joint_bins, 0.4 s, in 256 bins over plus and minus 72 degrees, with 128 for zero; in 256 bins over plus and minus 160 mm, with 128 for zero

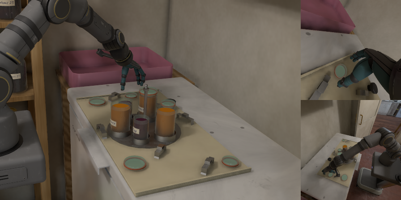R joints -28 43 8 81 -29 21 32, 553 317 59, 0 0 -100, 92 39 0, 74, tips 12 -4 104, 18 82 105, 3 82 105. Torso joints 554. Base. Camera 71 -927 562, 38 84 -39, 92 -39 5

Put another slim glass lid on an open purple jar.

126 132 125 128 127 124 130 203 128 132 128 128 125 128 128 124 128 128 128 128 128
